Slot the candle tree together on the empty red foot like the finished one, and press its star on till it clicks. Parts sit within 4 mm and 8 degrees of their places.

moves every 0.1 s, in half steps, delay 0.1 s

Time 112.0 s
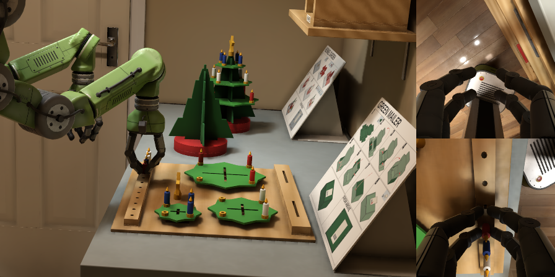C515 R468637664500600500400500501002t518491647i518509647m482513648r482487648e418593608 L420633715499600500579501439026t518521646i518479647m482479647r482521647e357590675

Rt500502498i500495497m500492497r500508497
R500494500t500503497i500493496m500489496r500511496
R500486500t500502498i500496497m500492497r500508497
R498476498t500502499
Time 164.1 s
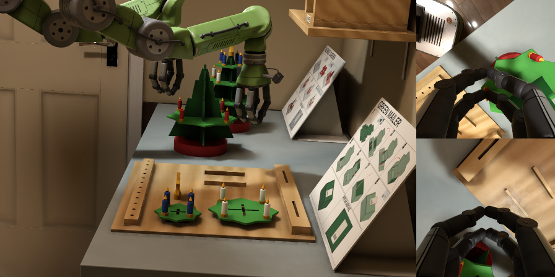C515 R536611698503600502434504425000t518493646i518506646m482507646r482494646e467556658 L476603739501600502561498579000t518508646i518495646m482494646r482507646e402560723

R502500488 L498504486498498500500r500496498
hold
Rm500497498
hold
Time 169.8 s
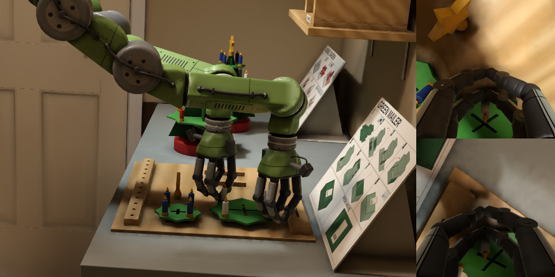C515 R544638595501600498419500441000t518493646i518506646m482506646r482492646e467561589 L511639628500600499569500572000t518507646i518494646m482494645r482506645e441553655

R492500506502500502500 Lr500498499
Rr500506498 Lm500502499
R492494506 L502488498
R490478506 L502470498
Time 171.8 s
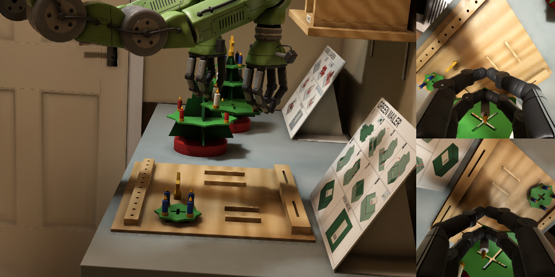C515 R536586633501600498420500440000t518493646i518506646m482505646r482491647e466545605 L503587666500600500568500574000t518507646i518494646m482493646r482507646e430550672

hold
Lm500505498
hold
R492498506e502502502 Le500486500
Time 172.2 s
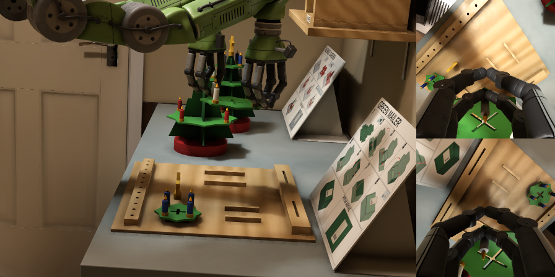C515 R536585634501600499420500440000t518493646i518506646m482505646r482491647e467544606 L502585666500600500568500574000t518507646i518494646m482493646r482506646e430548673

R492498506502498502500 L500494496
Lr500496498
Lt500497499 B500501500
B500503500
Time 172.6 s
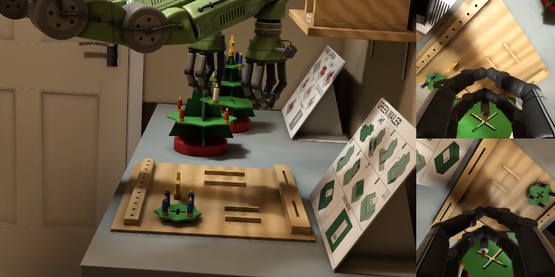C515 R536585634500600499420500440000t518493646i518506646m482505646r482491647e467544606 L502585666500600500568500574000t518507646i518494646m482493646r482506646e429546673

B500504500
Lm500506498r500495499 B500505500
B500506500
B500507500
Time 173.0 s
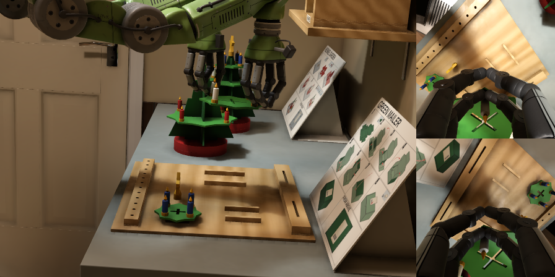C515 R535585635500600499420500440000t518493646i518506646m482505646r482491647e466544607 L502585668499600500568500574000t518507646i518494646m482493646r482506646e429546674

Ri500497499 Lr500495498 B500508500
B500509500
B500509500
B500509500
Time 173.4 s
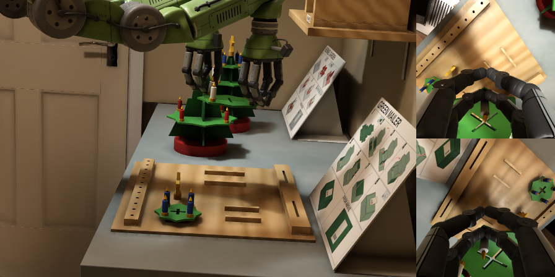C515 R534585639500600499420500440000t518493646i518506646m482505646r482491647e465544610 L501585671499600500568500574000t518507646i518494646m482493647r482506646e427546677

B500510500
B499511500
Lt500498499 B499511500
B500511500
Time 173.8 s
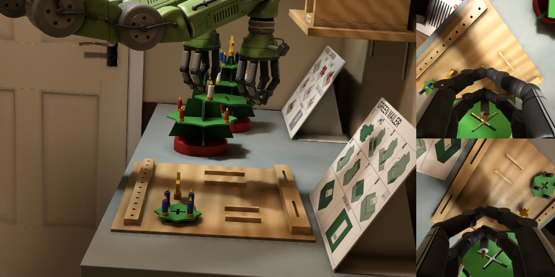C515 R532585643500600499420500440000t518493646i518506646m482505646r482491647e463544614 L499585675499600500568500574000t518507646i518494646m482493647r482506646e426546681

B500511499
B500510499
Lm500507498 B500510500
Lr500495498 B500510500
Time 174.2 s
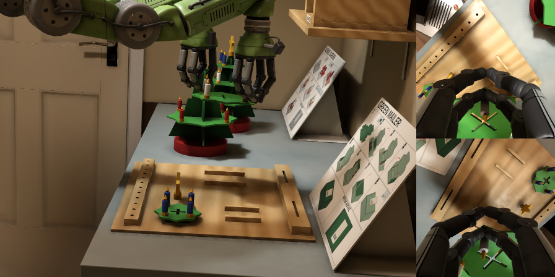C515 R530585647500600499420500440000t518493646i518506646m482505646r482491647e462544618 L497585679500600500568500573000t518507646i518494646m482493647r482506646e424546685

B500510500
B500510500
B500509500
B500508500
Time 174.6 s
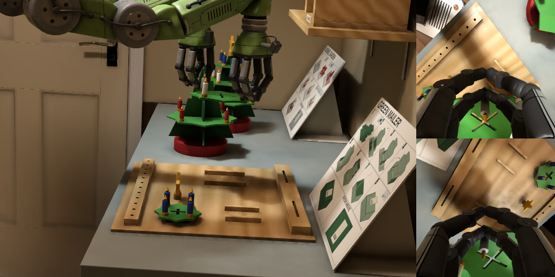C515 R529585651500600499420500440000t518493646i518506646m482505646r482491647e460544622 L496585683499600500568500573000t518507646i518494646m482493647r482506647e423546689

Ri500496498 B500507500
B500506500
B500506500
B500505500
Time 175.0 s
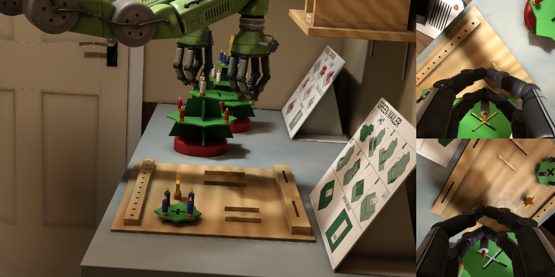C515 R528585654500600499420500440000t518493646i518506646m482505646r482491647e459544625 L495585686499600500568500573000t518507646i518494646m482493647r482506647e422546692

Li500504499 B500504500
hold
hold
Lt500497499 B500501500
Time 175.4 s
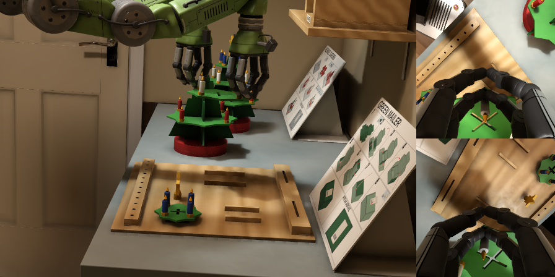C515 R527585655501600499420500440000t518493646i518506646m482505646r482491647e459544627 L494585688500600500568500573000t518508646i518495646m482493647r482506647e421546694

hold
B500502500
Lr500494498 B500503500
B500504500
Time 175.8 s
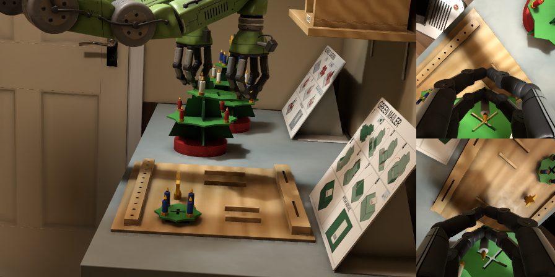C515 R527585655500600499420500440000t518493646i518506646m482505646r482491647e458544627 L494585688499600500568500573000t518507646i518495646m482493647r482506647e421546694

B500505500
Lm500507497 B500506500
B500507500
B500508500
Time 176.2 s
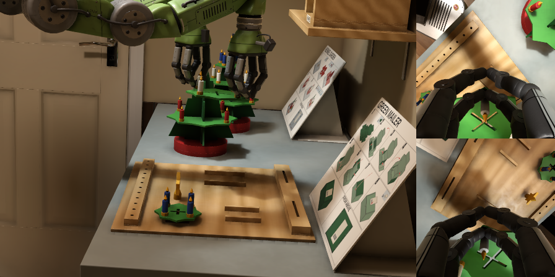C515 R526585657500600499420500440000t518493646i518506646m482505646r482491647e458544629 L493585690499600500568500574000t518507646i518495646m482493647r482506647e420546696

Ri500497499 B500508500
B500509500
B500510500
Lt500498499i500503498 B500510500
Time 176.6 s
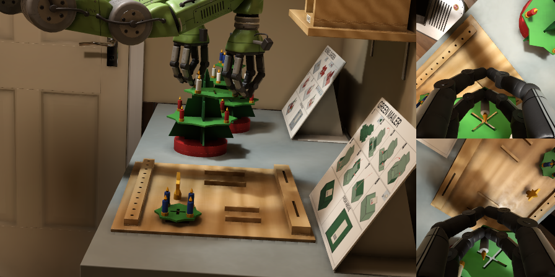C515 R525585661500600499420500440000t518493646i518506646m482505646r482491647e456544632 L492585693499600500568500574000t518507646i518495646m482493647r482506647e419546700

B500510500
B499511500
Li500503499 B499511500
B500511500
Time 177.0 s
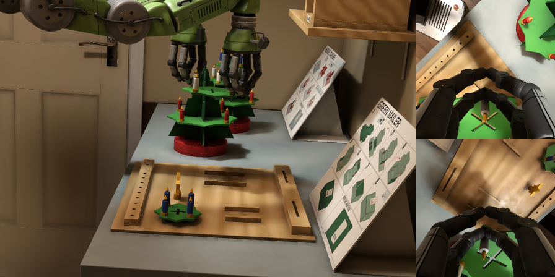C515 R523585665500600499420500440000t518493646i518506646m482505646r482491647e455544637 L490585698499600500568500574000t518507646i518494646m482493647r482506647e417546704

B500511500
B500511499
B500510500
B500510500
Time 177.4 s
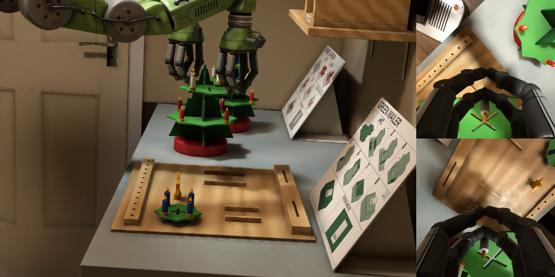C515 R522585669500600499420500440000t518493646i518506646m482505646r482491647e453544641 L489585702499600500568500573000t518507646i518494646m482493647r482506647e415546708

B500509500
B500508500
Lt500497499 B500508500
Ri500496498 B500507500
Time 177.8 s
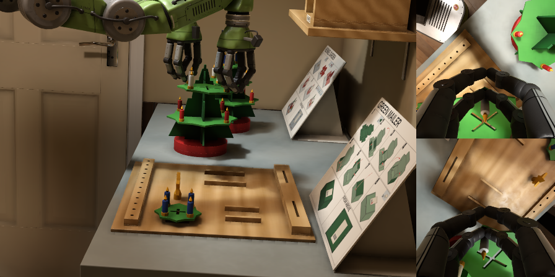C515 R520585673500600499420500440000t518493646i518506646m482505646r482491647e452544644 L487585706500600500568500574000t518507646i518494646m482493647r482506647e414546712

B500506500
B500505500
B500505500
B500504500
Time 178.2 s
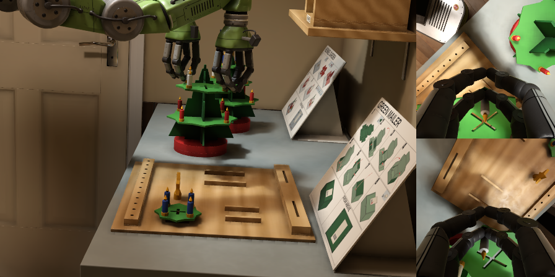C515 R519585675500600499420500440000t518493646i518506646m482505646r482491647e451544647 L486585708499600500568500573000t518507646i518494646m482493647r482506647e413546714

hold
hold
B500501500
hold
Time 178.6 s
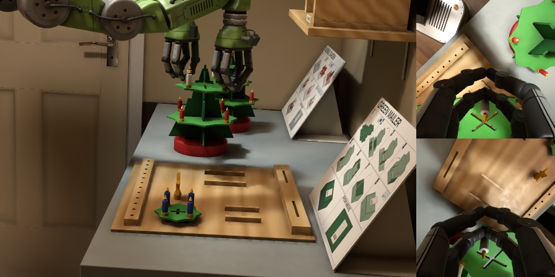C515 R519585676500600499420500440000t518493646i518506646m482505646r482491647e450544648 L486585709500600500568500573000t518507646i518494646m482493647r482506647e413546715

B500502500
B500503500
Lt500498499 B500505500
B500506500
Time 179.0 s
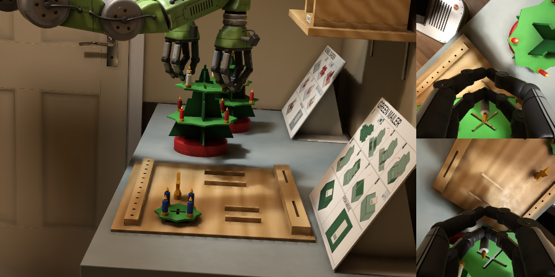C515 R519585677500600499420500440000t518493646i518506646m482505646r482491647e450544649 L486585709499600500568500573000t518507646i518494646m482493647r482506647e412546716

B500506500
B500507500
B500508500
Ri500497499 B500509499
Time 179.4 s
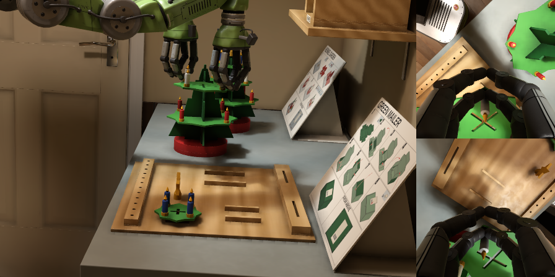C515 R518585680500600499420500440000t518493646i518506646m482505646r482491647e449544651 L485585712499600500568500573000t518507646i518494646m482493647r482506647e412546719

B500509500
B500510500
B500510500
B500510500
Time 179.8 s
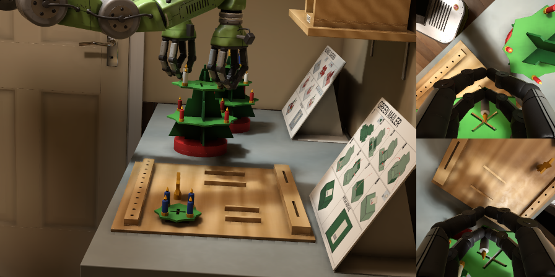C515 R516585683500600499420500440000t518493646i518506646m482505646r482491647e448544655 L483585716499600500568500573000t518507646i518494646m482493647r482506647e410546722

B500511500
B500511500
B500511500
B500511500
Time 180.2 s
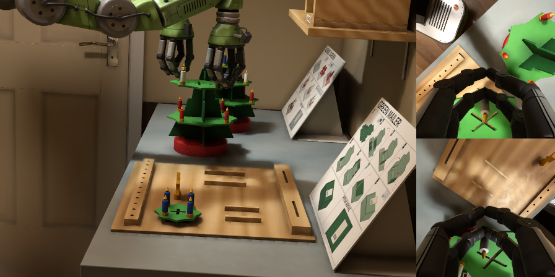C515 R515585688500600499420500440000t518493646i518506646m482505646r482491647e446544659 L482585720499600500568500573000t518507646i518494646m482493647r482506647e409546727

B499510500
B499510500
Lt500497499 B500509500
B500509499
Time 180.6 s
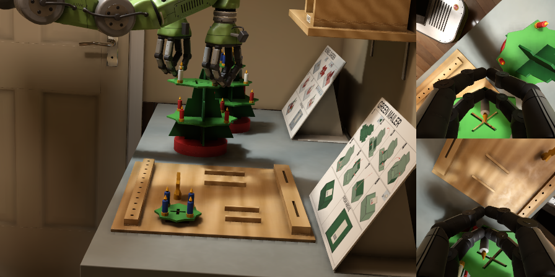C515 R513585692500600499420500440000t518493646i518506646m482505646r482491647e444544663 L480585724499600500568500573000t518507646i518494646m482493647r482506647e407546731

B500508500
B500508500
Ri500496498 B500507500
B500506500
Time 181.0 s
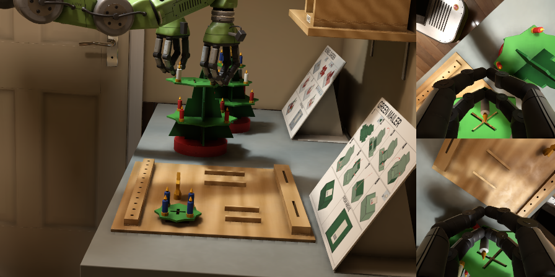C515 R512585695500600499420500440000t518493646i518506646m482505646r482491647e443544667 L479585728499600500568500573000t518507646i518494646m482493647r482506647e406546734

B500505500
B500504500
hold
B500501500
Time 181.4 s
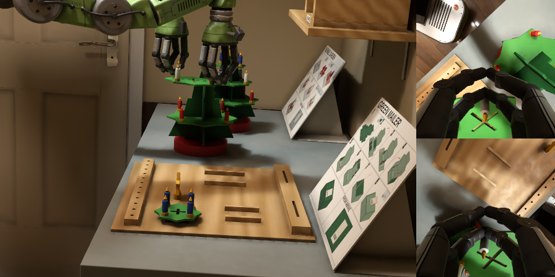C515 R511585697500600499420500440000t518493646i518506646m482505646r482491647e442544669 L478585729500600500568500573000t518507646i518494646m482493647r482506647e405546736

Lt500498499
hold
hold
R492480522 L500476512
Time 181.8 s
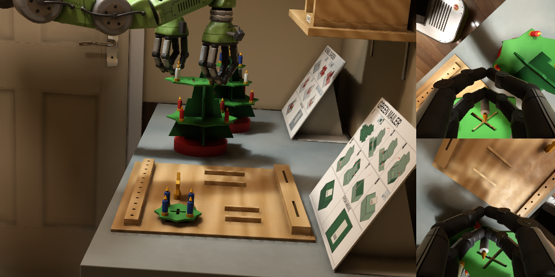C515 R511585697500600499420500440000t518493646i518506646m482505646r482491647e442544669 L478585729499600500568500573000t518507646i518494646m482493647r482506647e405546736

R492462540502498502500e508488510 L500458528498498498500e502464512
R496448564 L502446550
R500446582 L504444568
R504456594502496502500 L512452582500498498500
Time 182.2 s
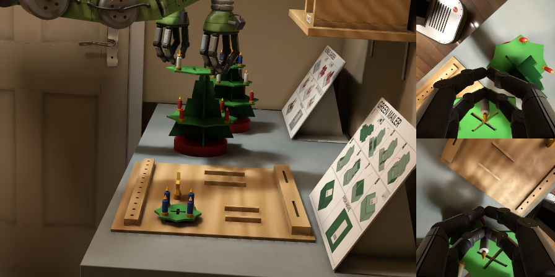C515 R512577705500600499420500440000t518493646i518506646m482505646r482491647e445540673 L478577737500600500567500574000t518507646i518494646m482493647r482506647e405540739

R510472598 L516468588
R514494600 L520488590
R516508596e520488534 L522506586e518464536
R512514580502498500500i500497499 L518514568
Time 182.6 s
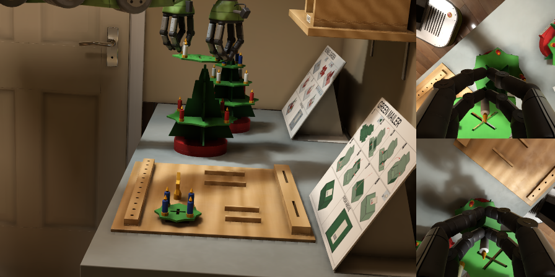C515 R515573725500600499421499439000t518493646i518506646m482505646r482491647e452532684 L482573757500600500567500574000t518507646i518494646m482493647r482506647e408534746

R506512558 L514512546500498498500
R498506530 L506504522
R492500512504498500500
hold
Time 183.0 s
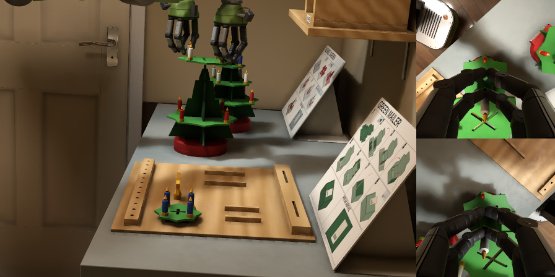C515 R518576735500600498421499439000t518493646i518506646m482505646r482491647e455527692 L484576766499600500566500575000t518507646i518494646m482493647r482506647e410530751

hold
R492498502
Lt500497499
Li500504498
